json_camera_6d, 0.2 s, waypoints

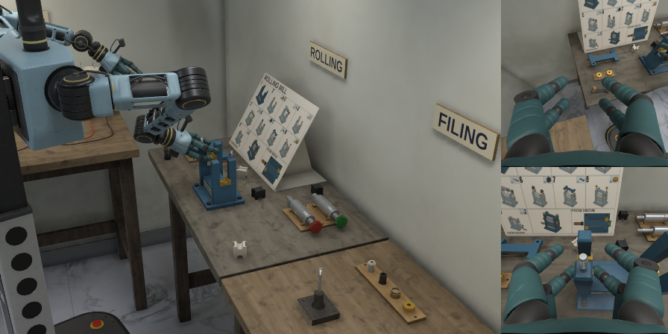R -133 -51 1832, 81 28 51, 39 40 -83, 57, tips 19 -37 131, 19 36 131, -19 19 130, -19 -19 130. L -410 -313 2060, 76 54 35, 11 43 -90, 47, tips 19 32 131, 19 -31 131, -19 -31 131, -19 31 131. Base. Camera 1681, 0 -90 -44
{"right": {"position": [-0.133, -0.051, 1.832], "rotation": [0.437, -0.873, -0.216, 0.386, 0.398, -0.832], "gripper": 0.057, "thumb": [0.019, -0.037, 0.131], "index": [0.019, 0.036, 0.131], "middle": [-0.019, 0.019, 0.130], "ring": [-0.019, -0.019, 0.130]}, "left": {"position": [-0.410, -0.313, 2.060], "rotation": [0.639, -0.720, -0.271, 0.108, 0.433, -0.895], "gripper": 0.047, "thumb": [0.019, 0.032, 0.131], "index": [0.019, -0.031, 0.131], "middle": [-0.019, -0.031, 0.131], "ring": [-0.019, 0.031, 0.131]}, "base": [0.000, 0.000, 0.000]}

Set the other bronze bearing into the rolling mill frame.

{"right": {"position": [-0.133, -0.030, 1.841], "rotation": [0.438, -0.873, -0.214, 0.387, 0.398, -0.831], "gripper": 0.057, "thumb": [0.019, -0.037, 0.131], "index": [0.019, 0.037, 0.131], "middle": [-0.019, -0.002, 0.121], "ring": [-0.019, 0.002, 0.121]}, "left": {"position": [-0.410, -0.313, 2.060], "rotation": [0.639, -0.719, -0.272, 0.108, 0.434, -0.895], "gripper": 0.047, "thumb": [0.019, 0.032, 0.131], "index": [0.019, -0.032, 0.131], "middle": [-0.019, -0.032, 0.131], "ring": [-0.019, 0.032, 0.131]}, "base": [0.000, 0.000, 0.000]}
